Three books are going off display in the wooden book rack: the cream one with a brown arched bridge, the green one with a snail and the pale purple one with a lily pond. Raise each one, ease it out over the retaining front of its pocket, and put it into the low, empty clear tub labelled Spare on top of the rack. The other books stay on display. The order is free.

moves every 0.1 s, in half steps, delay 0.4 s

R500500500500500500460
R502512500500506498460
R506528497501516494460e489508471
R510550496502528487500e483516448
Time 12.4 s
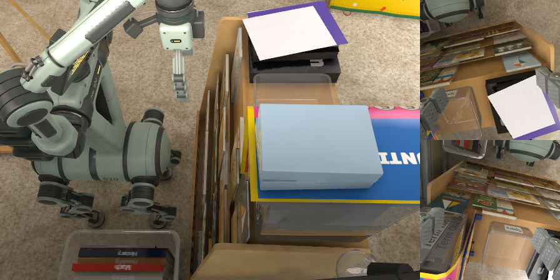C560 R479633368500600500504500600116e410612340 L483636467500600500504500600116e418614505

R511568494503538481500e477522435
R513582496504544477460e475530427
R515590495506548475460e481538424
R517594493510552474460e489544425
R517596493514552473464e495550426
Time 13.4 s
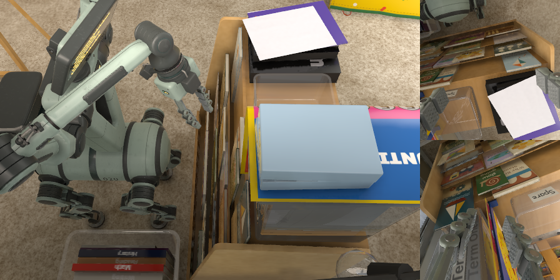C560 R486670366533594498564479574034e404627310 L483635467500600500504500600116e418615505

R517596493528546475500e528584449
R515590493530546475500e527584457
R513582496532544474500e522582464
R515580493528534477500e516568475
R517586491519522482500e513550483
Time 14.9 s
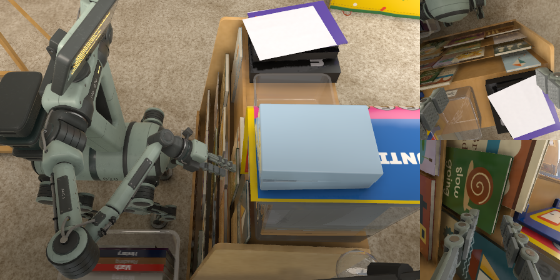C560 R500732361571571497571429497034e421672287 L483635467500600500504500600116e418614505

R532530498
R528530499
R520518499500500502500
R510508498
R502504500501500504497
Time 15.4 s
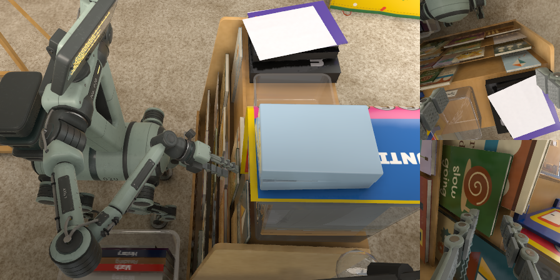C560 R505736361571570497570429497034e423673288 L483636467500600500504500600116e418614505

R496502499500500512500
R492500499502500522494e504474510
R494500501501500528500e510468512
R496504501502500532496
R500506500502500532500
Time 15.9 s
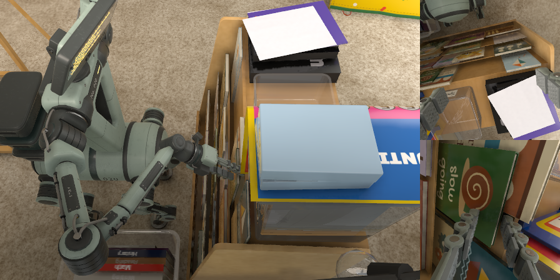C560 R506738360567574497574432497032e425673290 L483636467500600500504500600116e418614505

R502508500502500532496
R506506501501500530500
R506506501501500528500
R502504500501500516500
hold
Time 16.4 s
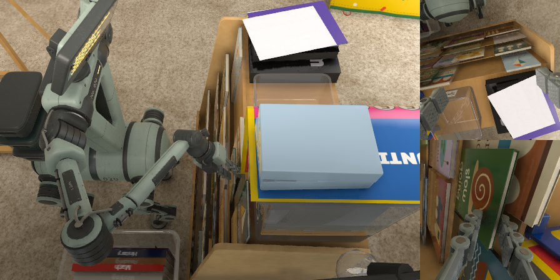C560 R506739361541591499591459497021e430666294 L483636467500600500504500600116e418614505

R500500500500500500500
R502500500500500500479
hold
hold
hold
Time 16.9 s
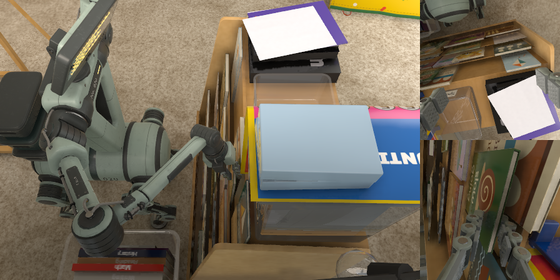C560 R506740361531595499595469496021e434665297 L483635467500600500504500600116e418614505

hold
hold
hold
hold
R505478503500500498500
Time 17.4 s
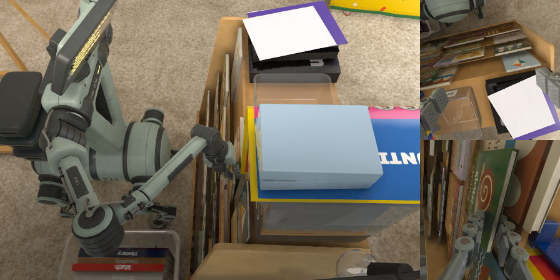C560 R506740361530595499595470496017e434665297 L483635467500600500504500600116e418614505

R507454505500500502500
R508434509501500504500e500470514
R502424514500500502500
R497414517500500502500
R487410520500502502500
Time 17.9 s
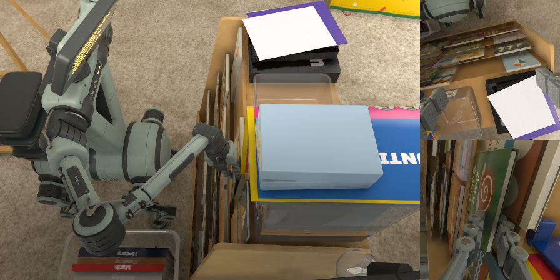C560 R507734361526597499597474497015e435663298 L483636467500600500504500600116e418614505

R470408524
R451410525e470462501
R439414523500500490500e458464493
R435416523499500484500e453472488
R434418519500500478500e447478485
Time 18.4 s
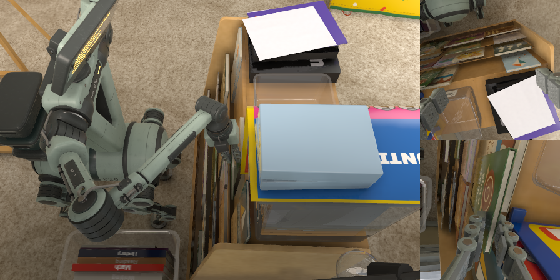C560 R503713366522598499598478496012e434654302 L483636467500600500504500600116e418615505

R436416517500502476500e445478485
R439414523500502476500e453474496
R443416534500500478500e463466506
R450422549499498480500e475456523
R456426560499500482500e494456534
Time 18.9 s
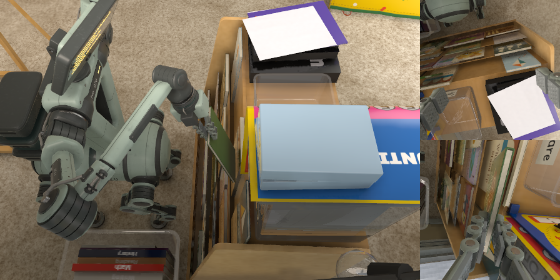C560 R486690371536593498593464497009e422646300 L483636467500600500504500600116e418614505

R459428568501500482500e505458540
R461428568501498482500e504454544
R461428568501498482500e510458549
R467430565501500480500e507460550
R488446549500500476500e494468538
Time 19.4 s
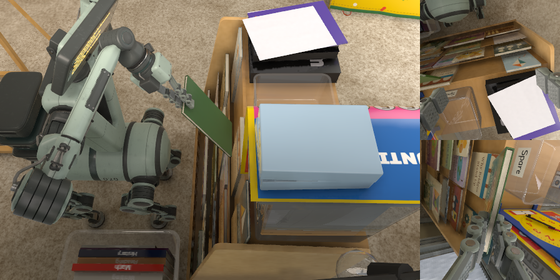C560 R472667387555584498584445497009e417635307 L483636467500600500504500600116e418615505

R511464529501498471500e489480518
R550482510501498471500e503498504
R585496499500500476500e520510499
R593520496499500482500e530518497
R584536496500500486500e532520495
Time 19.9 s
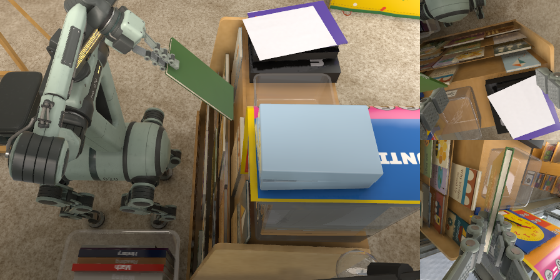C560 R469653400572569498569428498009e417625318 L483635467500600500504500600116e418614505

R560536496500500490500
R538528497
R518514499
hold
R500500500
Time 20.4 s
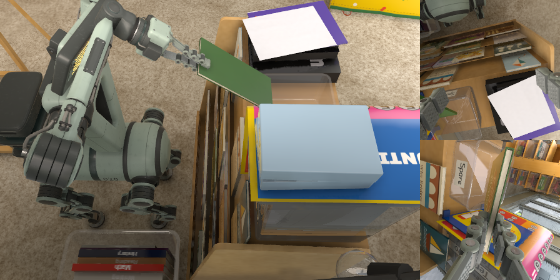C560 R490659399580559498559419498009e424629317 L483636467500600500504500600116e418615505

hold
R502502500
R516512499499500496500
R534528498
R552546497501500494500
R562558495501500494500
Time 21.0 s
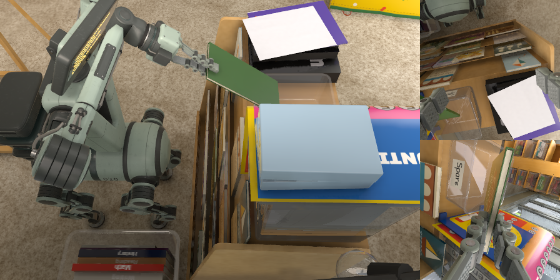C560 R492661399580560498560420498009e426630317 L483636467500600500504500600116e418615505

R566564495499500494500e537524502
R566566497e538524506
R560564498501498496500e536526508
R557564498501500494500
R552560497
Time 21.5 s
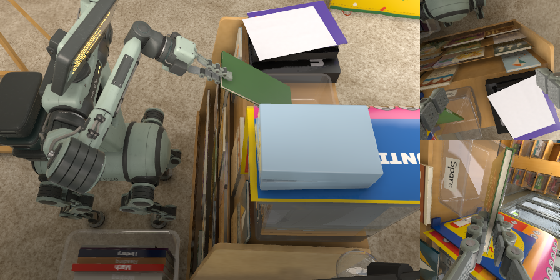C560 R504672398583556497556417498009e434636318 L483636467500600500504500600116e418614505

R546558498499500496500
R536548500
R526538500501498496500
R520528499
R516526497500500498510
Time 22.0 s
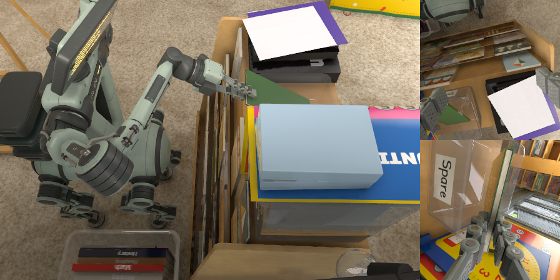C560 R522692398585553497553415499009e444643320 L483636467500600500504500600116e418614505

R510514500
hold
hold
hold
hold
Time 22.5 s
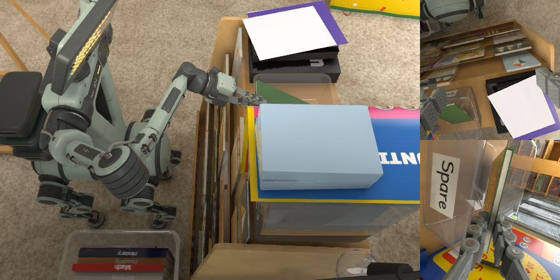C560 R527700398585552498552415499009e449648321 L483636467500600500504500600116e418614505

hold
hold
R480488501e488486500
R460476501e477476496
R445468501
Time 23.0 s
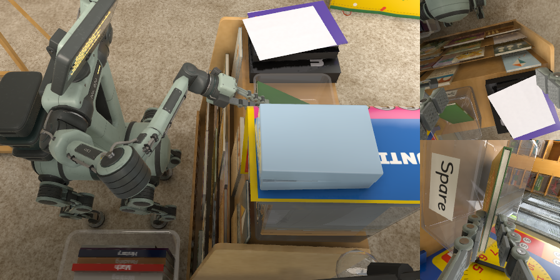C560 R527699398586552498552414499018e449648321 L483636467500600500504500600116e418614505

R438470503500500500527
R425478503
R414490497500502502500
R418522484499502508500e475492482
R430556471500502512500e482506477
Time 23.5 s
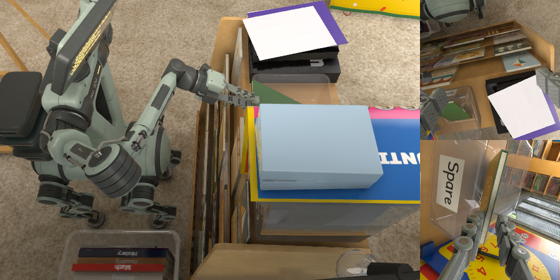C560 R514693398586551498551414499019e443643319 L483636467500600500504500600116e418614505

R447578463500502514500e493524471
R463588462501502516500e501534469
R497586468501502518500
R530578476501500516500
R548568486500500512500
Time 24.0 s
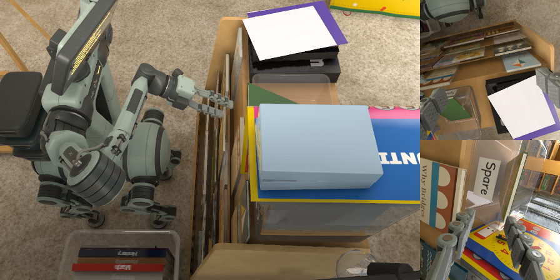C560 R496702393582557498557418498046e438644313 L483635467500600500504500600116e418614505

R553556489499500506500
R546542494e519518507
R534530496500500502500
R518514499
hold
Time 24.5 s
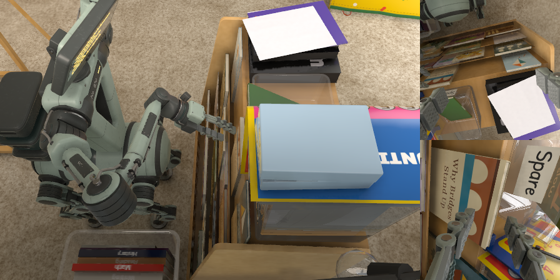C560 R503723387575567497566425498046e443655309 L483635467500600500504500600116e418614505

hold
hold
hold
R514512500500500502500
R526524500499500508500
R522524498500500514500
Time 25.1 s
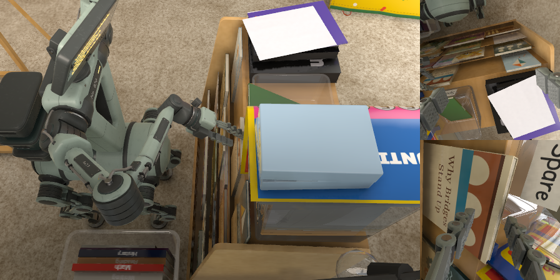C560 R508727386574567497567426497046e445657310 L483636467500600500504500600116e418615505

R508514499501500518495
R494502499502500524500
R484498501502500532491
R482498501502500536500
R482502501502500536489e504490511
